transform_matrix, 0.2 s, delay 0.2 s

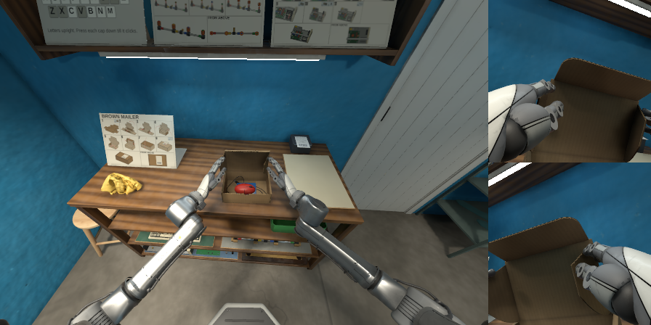R 601 -80 951, 34 82 -46, 89 -12 44, 39, tips 30 105 101, 29 154 105, 5 165 110, -19 157 105. L 596 69 954, 37 -80 -46, -88 -15 -44, 40, tips 30 -104 101, 29 -155 104, 5 -166 109, -19 -157 105. Base. Head 1 43. Camera 137 1 1505, 73 1 -69, 1 -100 0
right matrix: -0.302 0.890 0.340 0.601 0.558 -0.124 0.821 -0.080 0.773 0.438 -0.459 0.951; gripper: 0.039; thumb: 0.030 0.105 0.101; index: 0.029 0.154 0.105; middle: 0.005 0.165 0.110; ring: -0.019 0.157 0.105
left matrix: -0.285 -0.884 0.371 0.596 -0.573 -0.153 -0.805 0.069 0.768 -0.442 -0.463 0.954; gripper: 0.040; thumb: 0.030 -0.104 0.101; index: 0.029 -0.155 0.104; middle: 0.005 -0.166 0.109; ring: -0.019 -0.157 0.105
base: 0.000 0.000 0.000
head: 0.010 0.753

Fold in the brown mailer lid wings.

right matrix: -0.308 0.891 0.335 0.592 0.560 -0.115 0.820 -0.127 0.769 0.440 -0.464 0.952; gripper: 0.038; thumb: 0.031 0.104 0.102; index: 0.032 0.152 0.107
left matrix: -0.291 -0.885 0.364 0.593 -0.575 -0.142 -0.806 0.110 0.765 -0.444 -0.467 0.966; gripper: 0.038; index: 0.029 -0.154 0.104; middle: 0.008 -0.162 0.113
head: 0.009 0.754
